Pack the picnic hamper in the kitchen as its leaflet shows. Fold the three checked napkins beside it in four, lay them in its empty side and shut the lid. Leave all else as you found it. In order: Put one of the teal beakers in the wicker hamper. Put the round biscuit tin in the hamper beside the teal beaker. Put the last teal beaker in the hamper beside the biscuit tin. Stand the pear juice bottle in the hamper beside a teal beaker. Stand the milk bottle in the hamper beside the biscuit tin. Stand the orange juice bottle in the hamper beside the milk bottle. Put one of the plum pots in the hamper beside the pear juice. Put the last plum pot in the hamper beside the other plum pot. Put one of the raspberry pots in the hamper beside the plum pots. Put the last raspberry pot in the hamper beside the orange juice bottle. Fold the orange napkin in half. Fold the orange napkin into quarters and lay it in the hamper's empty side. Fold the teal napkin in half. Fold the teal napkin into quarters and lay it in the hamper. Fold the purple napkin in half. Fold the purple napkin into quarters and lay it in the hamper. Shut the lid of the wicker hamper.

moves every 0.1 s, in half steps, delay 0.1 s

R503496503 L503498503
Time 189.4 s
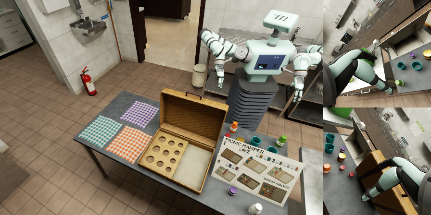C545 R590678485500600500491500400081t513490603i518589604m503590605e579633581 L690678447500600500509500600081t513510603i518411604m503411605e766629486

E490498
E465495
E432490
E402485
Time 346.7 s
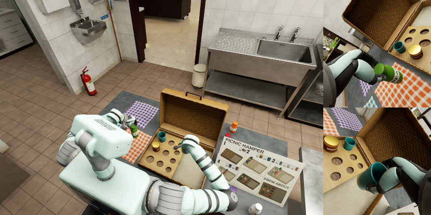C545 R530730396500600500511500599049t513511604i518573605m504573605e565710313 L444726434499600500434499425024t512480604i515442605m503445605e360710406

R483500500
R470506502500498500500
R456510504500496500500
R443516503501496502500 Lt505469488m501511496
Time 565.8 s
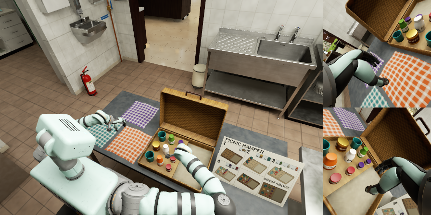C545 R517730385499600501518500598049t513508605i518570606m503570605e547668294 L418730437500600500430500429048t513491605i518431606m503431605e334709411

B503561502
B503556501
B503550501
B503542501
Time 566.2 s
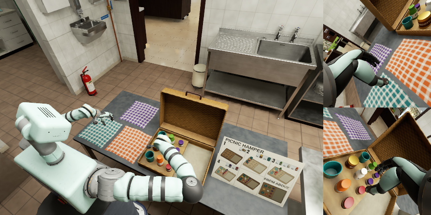C545 R496730398500600500518500598049t513508605i518570606m503570605e523668308 L396730449500600500430500429048t512491605i518431606m503431605e310709425

B502533500
B501524500
B501514501
hold
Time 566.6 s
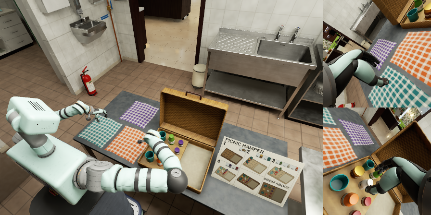C545 R482730406500600500518500598049t513508605i518570606m503570605e510668316 L382730458500600500430500429048t512491605i518431606m503431605e297709433

hold
hold
hold
hold
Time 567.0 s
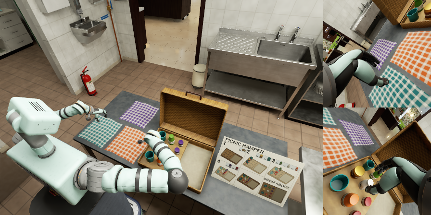C545 R483730406499600501517500598049t513508605i518570606m503570605e509668317 L383730457500600500430500429048t513491605i518431606m503431605e295709433

hold
R485502507500502500500t500496500i500505500m500505500 L502506499500496500500t500504500i500496500m500496500
R477508513500506500500 L512514496500492500500t500505500i500494500m500494500
R471514521500508500500t500496500 L520520497500490500500m500495500
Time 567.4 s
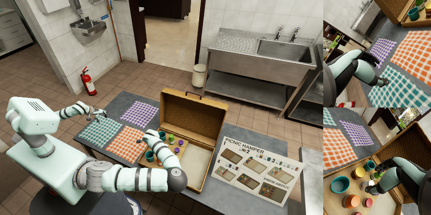C545 R480731407499600500519500598053t513507605i518572606m503572605e509669318 L383731457500600500432500427051t512492605i518429606m503429605e296709433

R463518527500510500500 L525528496500488500500
R457520529500512500500 L525532496502486499500
R453520530502512499500 L525532496502484499500
R453520527500512497500 L523530497500484500500
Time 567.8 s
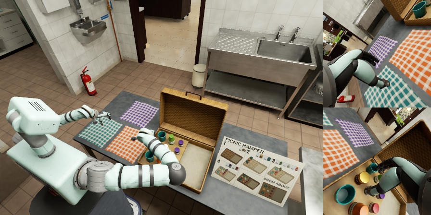C545 R472736414499600500527500596058t513504605i518575606m503575605e508677329 L389738457500600500439500421058t512496605i518425606m503425605e302714432

R454520529499512498500 L523530494500486500500
R455520531500512500500 L523530494500486500500
R456520528502512499500 L525532496502488499500
R456520528502510499500 L522532495502490499500
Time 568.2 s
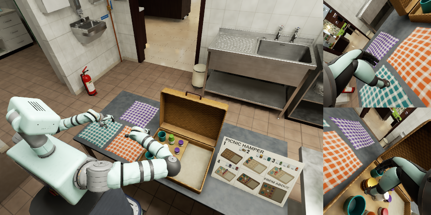C545 R462741421500600500536500593058t513504605i518575606m503575605e505687342 L394746456500600500449500414058t512496605i518425606m503425605e309720430

R456522528500510500500 L517534496500490500500
R460524527500510500500 L516536497
R468528523500508500500 L513536497502496499500
R475536517502506499500 L509536498
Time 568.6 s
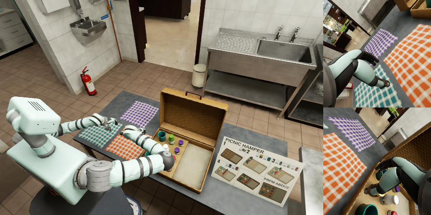C545 R453747427500600499543500590058t513504605i518575606m503575605e498695353 L399754456500600500454500411058t512496605i518425606m503425605e314724428

R483542511502504499500e480526516 L507538497
R491548507e483524508 L507538497500500500500
R495552504e486526501 L506540498
R498554501 L504540499
